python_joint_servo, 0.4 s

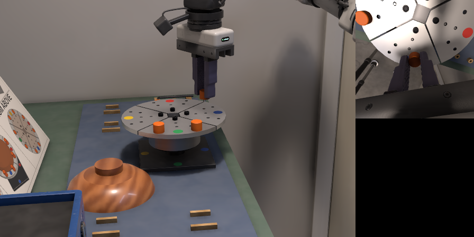R joints 70 102 -73 127 -71 96 18, 600 -26 139, 1 0 -100, 66 -75 1, 18. Torso joints 570. Camera 589 959 446, 6 -94 -35, -100 -6 -3
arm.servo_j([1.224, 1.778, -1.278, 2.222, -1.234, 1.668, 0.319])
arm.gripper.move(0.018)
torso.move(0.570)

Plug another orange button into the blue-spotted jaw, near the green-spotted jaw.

arm.servo_j([1.159, 1.794, -1.291, 2.306, -1.214, 1.620, 0.462])
arm.gripper.move(0.009)
